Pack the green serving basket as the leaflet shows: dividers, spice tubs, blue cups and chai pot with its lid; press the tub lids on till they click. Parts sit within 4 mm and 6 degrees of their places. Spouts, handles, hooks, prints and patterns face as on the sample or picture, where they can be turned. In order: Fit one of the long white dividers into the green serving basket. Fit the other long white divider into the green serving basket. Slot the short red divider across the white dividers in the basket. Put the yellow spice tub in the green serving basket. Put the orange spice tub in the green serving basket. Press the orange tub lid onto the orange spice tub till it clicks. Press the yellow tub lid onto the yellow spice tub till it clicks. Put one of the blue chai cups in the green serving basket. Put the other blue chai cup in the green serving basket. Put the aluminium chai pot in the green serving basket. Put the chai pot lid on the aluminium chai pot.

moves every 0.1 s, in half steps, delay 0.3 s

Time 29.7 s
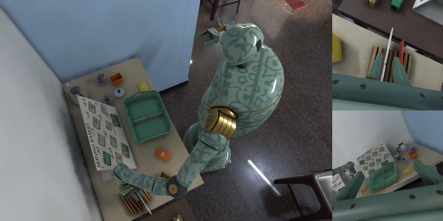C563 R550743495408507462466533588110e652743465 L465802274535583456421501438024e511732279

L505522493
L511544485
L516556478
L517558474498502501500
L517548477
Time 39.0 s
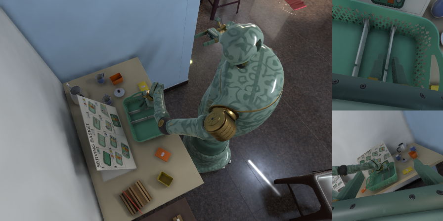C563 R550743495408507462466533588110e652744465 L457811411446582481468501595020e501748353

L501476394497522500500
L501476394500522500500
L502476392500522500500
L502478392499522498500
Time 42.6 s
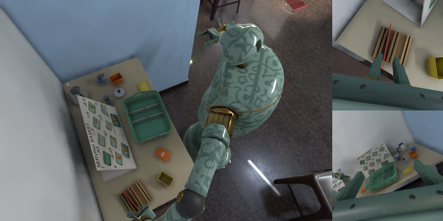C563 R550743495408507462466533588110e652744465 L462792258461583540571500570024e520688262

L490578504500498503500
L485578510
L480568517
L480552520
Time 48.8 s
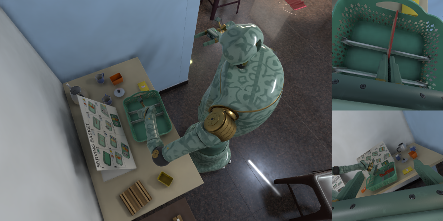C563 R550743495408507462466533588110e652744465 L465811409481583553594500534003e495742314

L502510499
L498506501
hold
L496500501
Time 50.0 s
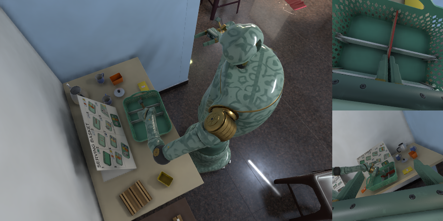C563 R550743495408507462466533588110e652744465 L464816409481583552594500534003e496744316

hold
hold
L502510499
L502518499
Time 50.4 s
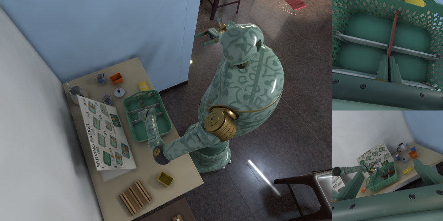C563 R550743495408507462466533588110e652744465 L465818409481583553594500534003e496744316

L502514499
hold
hold
L500502500500500500517
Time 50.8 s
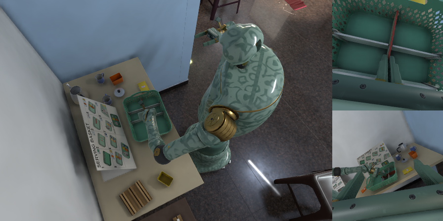C563 R550743495408507462466533588110e652744465 L465820409481583553594500534003e497745317

hold
L500502500
hold
L502496499
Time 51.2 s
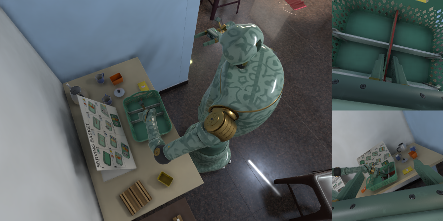C563 R550743495408507462466533588110e652744465 L465820409481583553594500534020e497745317

L504478489
L508460475
L515446456500498500500e507480441
L520442440501494502500
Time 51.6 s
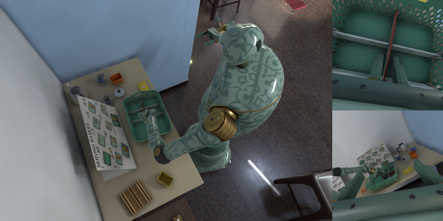C563 R550743495408507462466533588110e652744465 L465820408481583553594500534020e497745317

L527446424504488502500
L532454412504486502500
L534458405504484502500
L535462403504482502540
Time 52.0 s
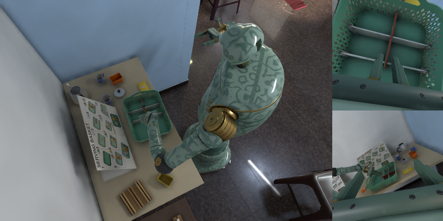C563 R550743495408507462466533588110e652743465 L468808398478582553593501537020e498741305

L537466402506482500540
L536470401507482502540
L534480399505482503516
L536492398504482505500
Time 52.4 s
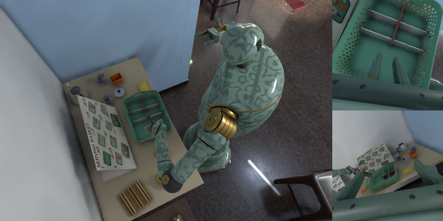C563 R550743495408507462466533588110e652743465 L477798375470580552587500550055e509730280

L537500399504482502500
L535506403504482502500
L532508412503484503500
L529508420503486503500
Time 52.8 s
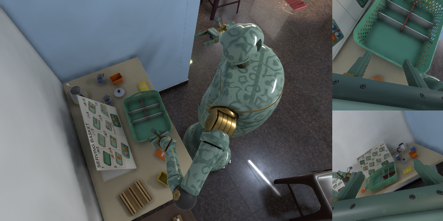C563 R550743495408507462466533588110e652743465 L483796356461577550580501560071e518719268

L525508425504488502500
L527508427504488502500
L528508423504486505500
L529510417504484505500
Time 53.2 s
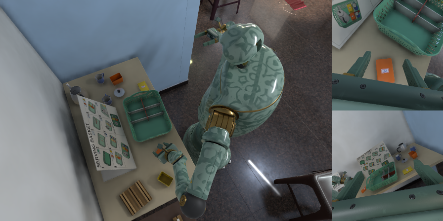C563 R550743495408507462466533588110e652743465 L490797337454575547572500569071e523705261

L531512410504482505500
L533514403504482505500
L534514405504482505500
L534514410503484503500
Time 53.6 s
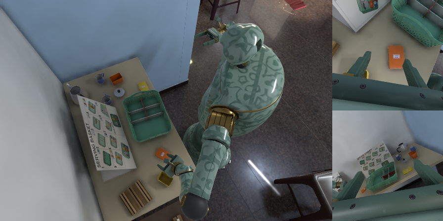C563 R550743495408507462466533588110e652743465 L497800317446573543563501578071e524695260

L525512428503486503500
L517510449501490502500
L509506474
L502502493500498500500
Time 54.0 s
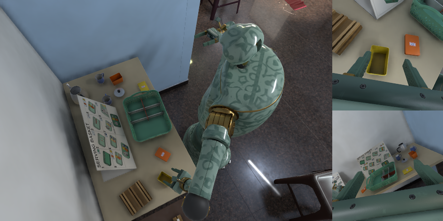C563 R550743495408507462466533588110e652743465 L503802299440570539555500584071e524694260

hold
hold
L490516506500498500500
L478534511
L471542515
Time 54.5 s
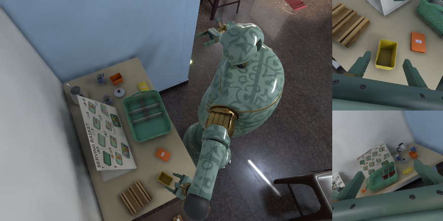C563 R550743495408507462466533588110e652743465 L505803294439570537552500585071e525695259

L468542517
L472534516
L479524513
L488512508
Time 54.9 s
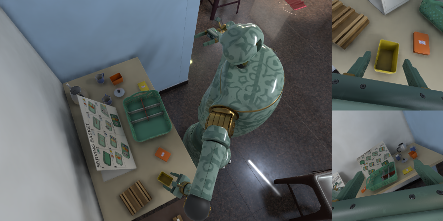C563 R550743495408507462466533588110e652743465 L501809297438569537551500586071e527701259

hold
hold
hold
L502500499500500500476
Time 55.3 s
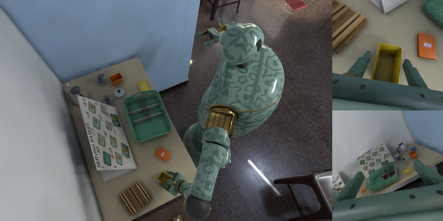C563 R550743495408507462466533588110e652743465 L496815300438569537551500586071e528707260

hold
hold
hold
hold
hold
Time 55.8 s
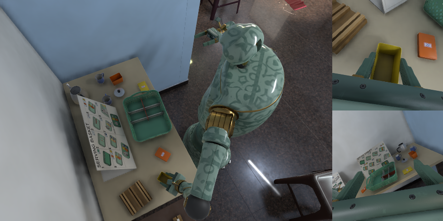C563 R550743495408507462466533588110e652743465 L496815299438570537551500586052e528707260

L498480501
L497460508500498500500
L487456527500494500500
L477460549500488500500
L466458571500482500500
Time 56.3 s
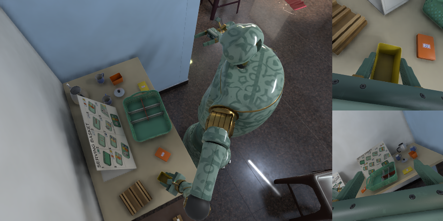C563 R550743495408507462466533588110e652743465 L496811300438570537551500586052e527703260

L460456585501478502500
L458456592501478502500
L459458591500478500500
L459458591500476500500
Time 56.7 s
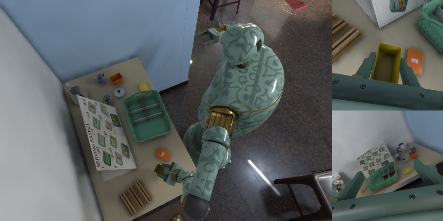C563 R550743495408507462466533588110e652743465 L489802314434569529540500592052e525702260

L461458589500476500500
L461460589500478500500
L459464591500476500500
L458472592500476500500
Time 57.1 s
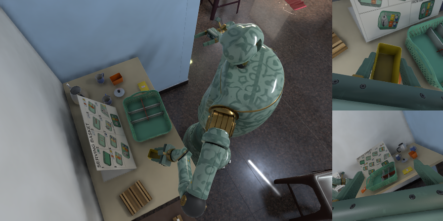C563 R550743495408507462466533588110e652743465 L481794332430569518526500597052e525711262

L458482595500476500500e480624605
L456494596501474502500e480614623
L456506596501474502500
L459516596500476500500
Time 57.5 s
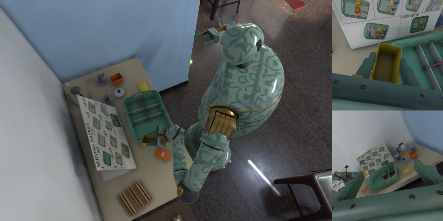C563 R550743495408507462466533588110e652743465 L471787355428570505507500600052e521742280

L460524595500476500500
L462528594501476502500
L462532594501476502500
L462532591500478500500
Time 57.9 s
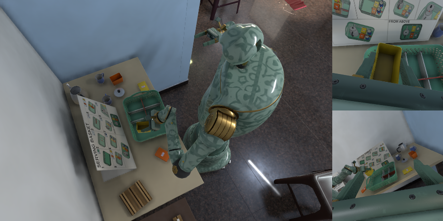C563 R550743495408507462466533588110e652743465 L462790376429570491488500599052e518759310

L464530584500480500500
L472524566501484502500
L481518545501488502500
L491510521
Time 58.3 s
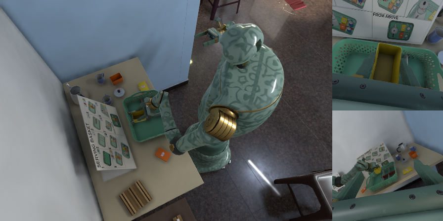C563 R550743495408507462466533588110e652743465 L453796395431570479471501596052e515761338

hold
hold
hold
L499500498
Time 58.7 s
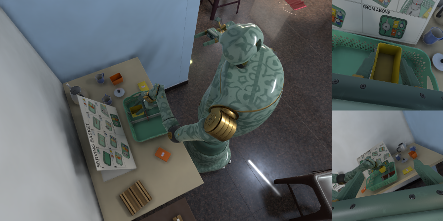C563 R550743495408507462466533588110e652743465 L451798402432569476466500594052e514759347

hold
L497500497
hold
hold
L500500500
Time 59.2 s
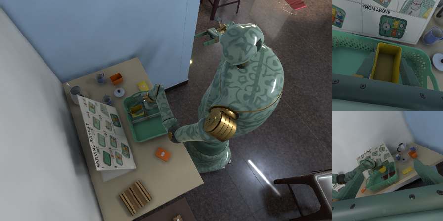C563 R550743495408507462466533588110e652743465 L451798402432569476466500594052e514759347

hold
L501512502
L501534504502500499500
L501548504
L501552502
L503548500502502499500
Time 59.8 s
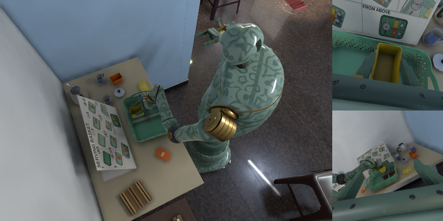C563 R550743495408507462466533588110e652743465 L451799401432569476466500594052e514759347

L501538502
L500522500
L500508500
hold
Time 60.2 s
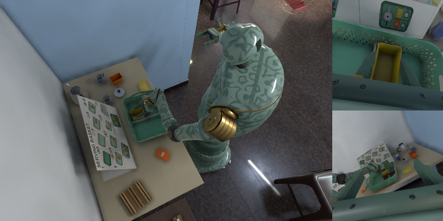C563 R550743495408507462466533588110e652743465 L451810402432570476467500594052e514759348

hold
hold
hold
L501498502
hold
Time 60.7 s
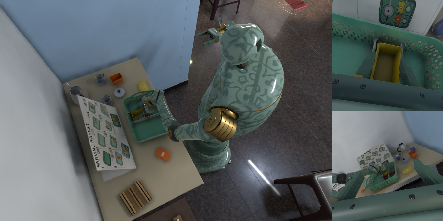C563 R550743495408507462466533588110e652743465 L451813402433570477467500594052e514759349

hold
hold
L503500500500500500510
hold
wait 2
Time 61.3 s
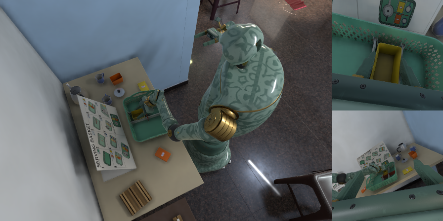C563 R550743495408507462466533588110e652743465 L451813402433570477467500594052e514759349

R489496499 L507490502
R470490499 L519476507
R448488500 L526462506
R428486499 L530450501e512510490
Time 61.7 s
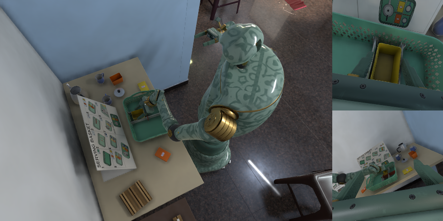C563 R550743495408507462466533588110e652744465 L451813402433570477467500594062e514759349

R415488499 L521440487
R406494499 L508428467
R408502498 L497424450
R415510499 L493426446
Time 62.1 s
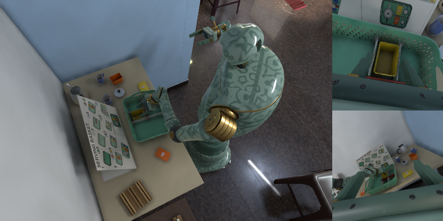C563 R540741495408507462466533588110e647746471 L456805404433570477467499594062e516761347

R431512499 L492436451498498501500
R449512499 L494452463
R469508501 L496470477
L498486489
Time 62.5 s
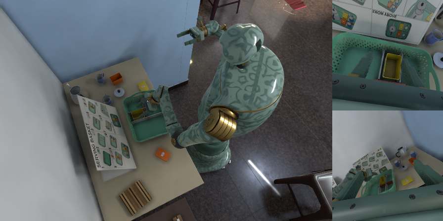C563 R520741495408507461465533588110e634750483 L457790395433571478468499595062e518763340

hold
R500500500
R500500500
B500499502
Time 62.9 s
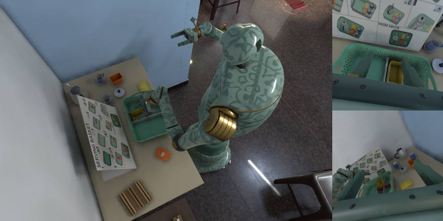C563 R513743495408507462466533588110e628752486 L456783390433570477467499594062e519763337

B500495509
B499490519
B499485529
B499481538
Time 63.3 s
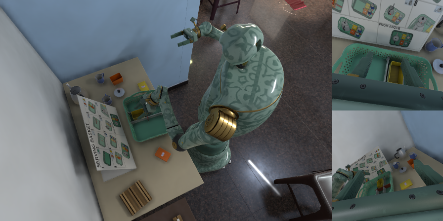C563 R512743494408507461465533588110e627752487 L456783389433570476466499594062e520763337

B499477547
B499472556
B499468563
B499465569
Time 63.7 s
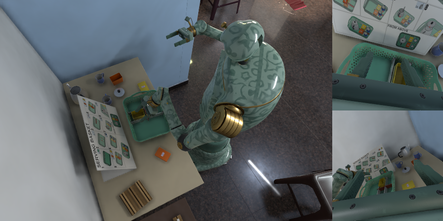C563 R505743494412507453457533584110e622752495 L459783383435570470457500590062e526763337

B499463573
B499461577
B499460580
B499459581
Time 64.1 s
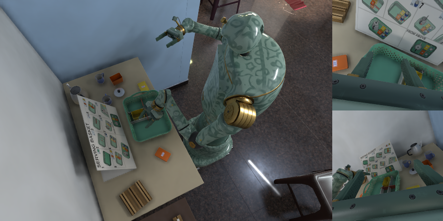C563 R490743490423507437442533574110e606752512 L467783373442570458441500581062e540763340

B499459581
B499460580
B500462577
B500463573
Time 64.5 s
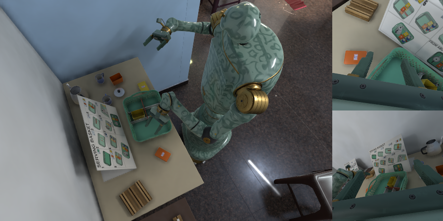C563 R472743479443507418424533556110e574752534 L481783360456570444421499562062e562763350

B499466568
B498469561
B499473554
B499477546
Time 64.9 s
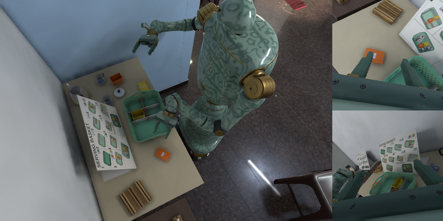C563 R459743467462507408414533538110e547752543 L494783353469570436410500543062e576763361

B499482537
B499486527
B499491517
B500496507
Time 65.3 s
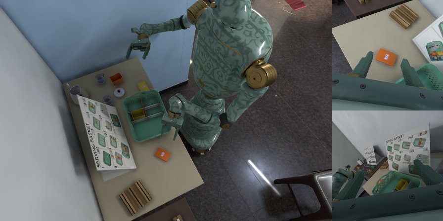C563 R452743458476507403409533525110e529752546 L503783350479570432404500529062e583763370

hold
hold
hold
hold
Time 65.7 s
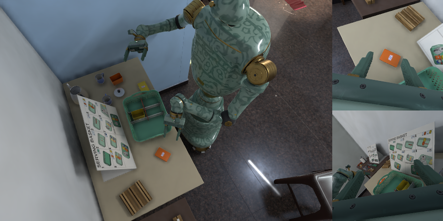C563 R451743456479507402408533522110e524752546 L505783350481570431404500526062e585763372

L517494496502506499500
L537490491507512498500
L555490485509516496500
L562492483509518496500
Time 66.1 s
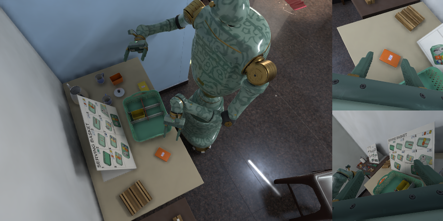C563 R451743456479507403408533522110e525752546 L506782350480571432404500528062e586764371

L553496487509516496500
L537498491507512498500
L520500495
hold
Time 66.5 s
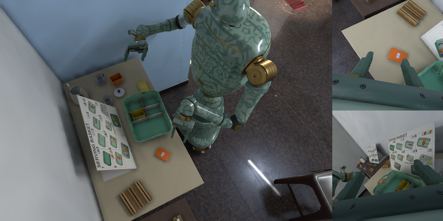C563 R451743456479507403408533522110e525752546 L517781347474575439408500539062e597764366

hold
hold
hold
R499496496498502501500
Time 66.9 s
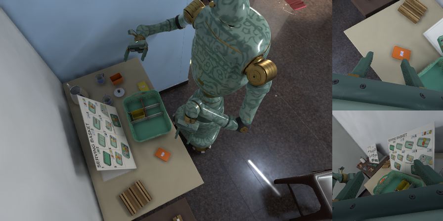C563 R451743456479507403408533522110e524752546 L521781346472576442409499542062e603763363

R497490489493504502500e497504495
R492484482487506501500e496506493
R488478476483508502500e495508486
R485474471479512503500e494512482
R481470468475516502500e495516478
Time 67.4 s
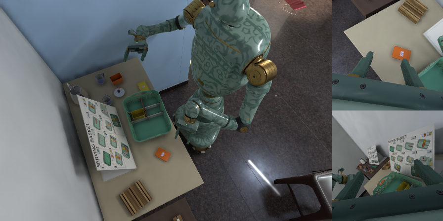C563 R451741455477503403408533523110e524753545 L521781346473576442409500542062e603764363

R478468465473518499500e494518474
R476468465472520495500e491518471
R472474464471524491500e490520466
R470480463472528487500e489520464
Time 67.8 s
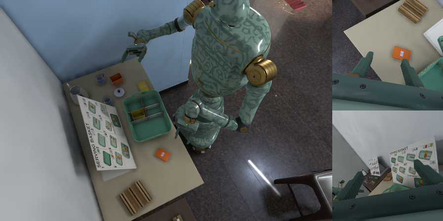C563 R447736449469489405410535525110e523755542 L521781346473576442409500542062e603763363

R471488461475530483500e488518460
R471500461479530476500
R473514460487530472500
R477526461495528470500e479512460
